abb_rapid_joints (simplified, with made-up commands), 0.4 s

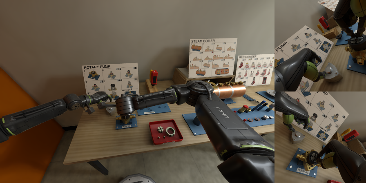R joints 85 17 -94 112 44 -97 103, 457 3 108, 6 0 -100, 99 -14 6, 0, tips 16 39 124, 16 53 126, 7 45 63, -10 43 56, -22 42 51. L joints 77 52 -91 100 71 -23 10, 560 131 88, 25 -24 -94, -67 66 -35, 23, tips 14 -20 125, 15 -74 125, 7 -44 74, -10 -40 66, -21 -39 60. Torso joints 362. Base. Head -8 40. Camera 107 -10 560, 76 -11 -65, -14 -99 0
T_ROB_R: MoveAbsJ [85.5,16.7,-93.7,112.5,44.5,-96.5,103.3], v10, fine, tool0;
T_ROB_R: g_MoveTo 0.0;
T_ROB_R: Set_thumb [15.6,38.6,123.9];
T_ROB_R: Set_index [16.4,52.9,125.6];
T_ROB_R: Set_middle [6.7,45.1,62.9];
T_ROB_R: Set_ring [-10.2,42.9,56.0];
T_ROB_R: Set_little [-22.0,42.0,51.1];
T_ROB_L: MoveAbsJ [76.8,52.3,-91.4,99.7,71.0,-22.7,10.3], v10, fine, tool0;
T_ROB_L: g_MoveTo 23.4;
T_ROB_L: Set_thumb [14.5,-20.2,124.6];
T_ROB_L: Set_index [14.8,-73.5,125.3];
T_ROB_L: Set_middle [6.7,-43.7,73.7];
T_ROB_L: Set_ring [-9.7,-40.3,66.0];
T_ROB_L: Set_little [-21.4,-39.3,59.6];
Set_torso [362.3];
Set_base [0.0,0.0,0.0];
Set_head [-7.9,40.2];

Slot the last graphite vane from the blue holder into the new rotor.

T_ROB_R: MoveAbsJ [85.3,16.4,-93.7,112.3,44.5,-97.1,103.8], v10, fine, tool0;
T_ROB_R: g_MoveTo 3.0;
T_ROB_R: Set_thumb [15.3,32.5,124.0];
T_ROB_R: Set_index [15.3,58.7,125.8];
T_ROB_R: Set_middle [6.7,45.1,62.7];
T_ROB_R: Set_ring [-10.3,43.1,55.6];
T_ROB_R: Set_little [-21.6,42.0,51.3];
T_ROB_L: g_MoveTo 23.2;
T_ROB_L: Set_thumb [14.6,-20.1,124.6];
T_ROB_L: Set_index [14.8,-73.6,125.3];
T_ROB_L: Set_little [-21.2,-39.2,59.2];
Set_base [0.0,-0.1,0.0];
